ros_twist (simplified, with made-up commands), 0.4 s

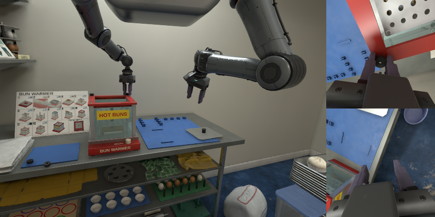R 295 -226 319, 34 0 -94, -67 -70 -24, 56. L 608 141 281, -1 0 -100, 28 96 0, 24. Base. Camera -573 44 482, 96 -12 -25, -11 -99 5

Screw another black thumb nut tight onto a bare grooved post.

right_twist: {linear: {x: 0.000, y: 0.000, z: 0.000}, angular: {x: 0.00, y: 0.00, z: 0.00}}
right_gripper: {position: 0.056}
left_twist: {linear: {x: -0.001, y: 0.000, z: 0.004}, angular: {x: 0.00, y: -0.01, z: -1.10}}
left_gripper: {position: 0.018}
cmd_vel: {linear: {x: 0.000, y: 0.000}, angular: {z: 0.000}}
